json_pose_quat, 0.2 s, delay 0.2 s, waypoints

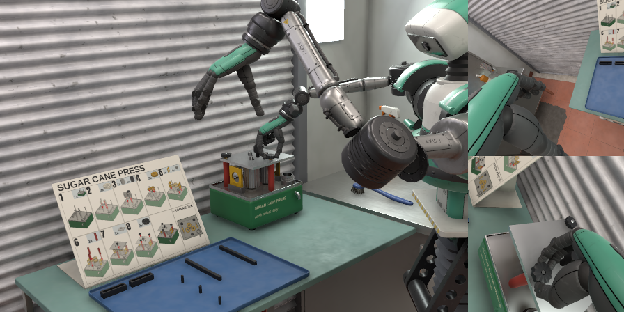R 441 -532 233, 0 -1 -100, 100 -7 0, 24, tips 12 26 124, 24 65 125, 6 64 125, -10 43 56, -22 42 51. L 504 208 526, 0 0 -100, -100 0 0, 96, tips 15 12 123, 21 -106 124, 4 -106 125, -13 -107 122, -28 -104 102. Base. Camera 403 1315 739, 8 -96 -26, -100 -8 -4
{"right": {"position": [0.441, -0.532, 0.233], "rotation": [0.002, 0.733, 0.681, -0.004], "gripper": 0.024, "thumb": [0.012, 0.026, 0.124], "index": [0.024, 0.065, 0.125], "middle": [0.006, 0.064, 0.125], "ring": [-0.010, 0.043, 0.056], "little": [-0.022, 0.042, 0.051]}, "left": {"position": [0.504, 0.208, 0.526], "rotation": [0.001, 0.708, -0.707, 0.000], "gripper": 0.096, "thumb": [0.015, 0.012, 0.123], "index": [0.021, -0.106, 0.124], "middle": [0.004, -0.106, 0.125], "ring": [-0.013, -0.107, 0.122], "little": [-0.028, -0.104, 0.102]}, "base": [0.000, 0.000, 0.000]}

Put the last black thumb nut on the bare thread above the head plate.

{"right": {"position": [0.441, -0.531, 0.231], "rotation": [0.001, 0.713, 0.701, -0.004], "gripper": 0.027, "thumb": [0.012, 0.024, 0.124], "index": [0.024, 0.067, 0.126], "middle": [0.006, 0.065, 0.125], "ring": [-0.010, 0.044, 0.055], "little": [-0.021, 0.041, 0.052]}, "left": {"position": [0.504, 0.207, 0.526], "rotation": [0.000, 0.707, -0.707, 0.000]}}
